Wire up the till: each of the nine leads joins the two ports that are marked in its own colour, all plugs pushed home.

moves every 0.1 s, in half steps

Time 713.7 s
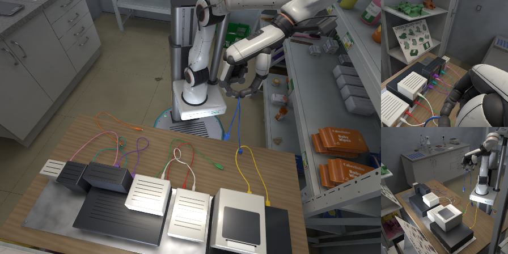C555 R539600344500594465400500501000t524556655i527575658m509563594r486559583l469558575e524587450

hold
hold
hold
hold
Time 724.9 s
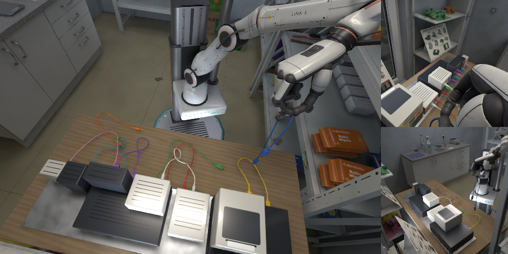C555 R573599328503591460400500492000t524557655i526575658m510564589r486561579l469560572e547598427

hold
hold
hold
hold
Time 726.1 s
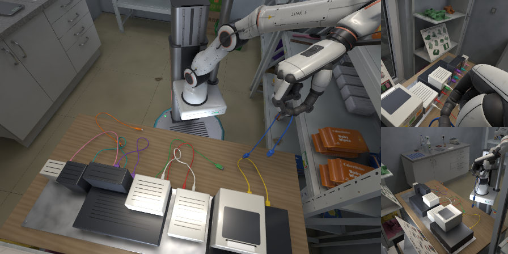C555 R573599328503591460400500492000t524557655i526575658m510564589r486561579l469560572e547598427

hold
hold
hold
hold
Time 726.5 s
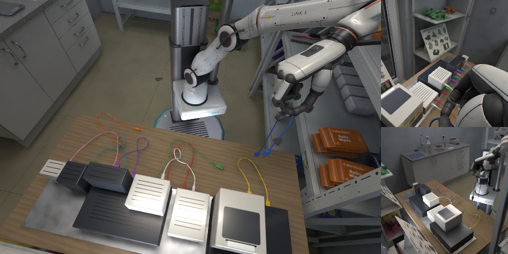C555 R573599328503591460400500492000t524557655i526575658m510564589r486561579l469560572e547598427

hold
hold
hold
hold
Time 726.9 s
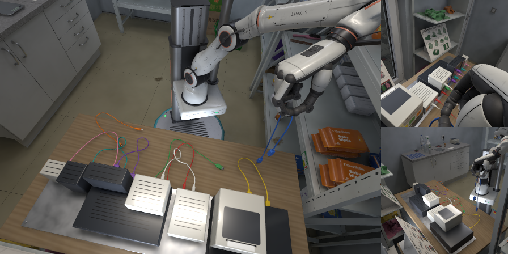C555 R573599328503591460400500492000t524557655i526575658m510564589r486561579l469560572e547598427

hold
hold
hold
hold
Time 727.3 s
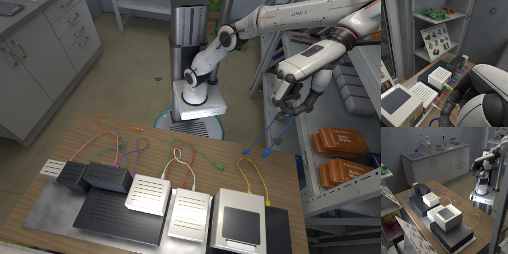C555 R573599328503591460400500492000t524557655i526575658m510564589r486561579l469560572e547598427

hold
hold
hold
hold
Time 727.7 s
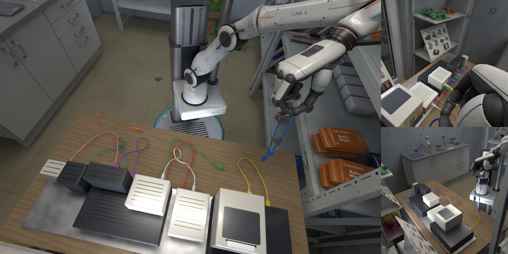C555 R574599328503591460400500492000t524557655i526575658m510564589r486561579l469560572e547598427

hold
hold
hold
hold
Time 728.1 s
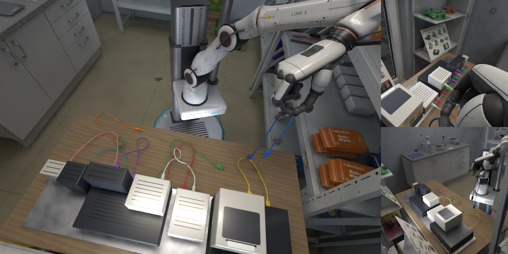C555 R573599328503591460400500492000t524557655i526575658m510564589r486561579l469560572e547598427

hold
hold
hold
hold
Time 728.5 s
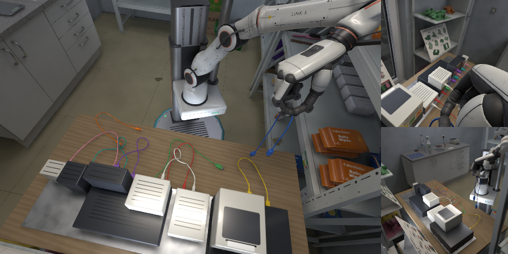C555 R573599328503591460400500492000t524557655i526575658m510564589r486561579l469560572e547598427

hold
hold
hold
hold
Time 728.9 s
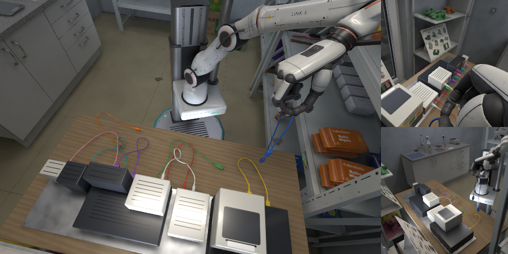C555 R573599328503591460400500492000t524557655i526575658m510564589r486561579l469560572e547598427

R497498502500498500500
R492504510504492499500
R487512521508484502500
R482522531512476504500
